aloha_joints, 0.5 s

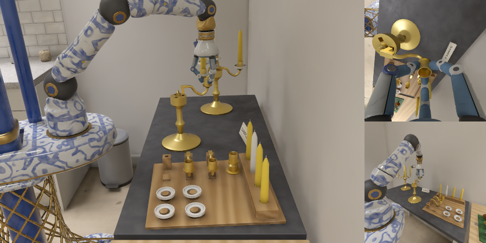R joints 37 39 50 75 -31 79 39, 579 -74 256, -1 -2 -100, 89 -46 0, 21, tips 0 -20 145, 16 8 144, -16 8 145. Torso joints 535. Base. Camera 74 -1270 653, 29 87 -40, 94 -34 -6
[0.647, 0.687, 0.867, 1.313, -0.534, 1.384, 0.688, 0.15, 0.000, -0.020, 0.145, 0.016, 0.008, 0.144, -0.016, 0.008, 0.145, 0.535, 0.000, 0.000, 0.000]

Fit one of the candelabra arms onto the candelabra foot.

[0.647, 0.694, 0.863, 1.324, -0.539, 1.368, 0.682, 0.05, 0.000, 0.003, 0.132, -0.011, -0.007, 0.125, 0.012, -0.010, 0.123, 0.536, 0.000, 0.000, 0.000]
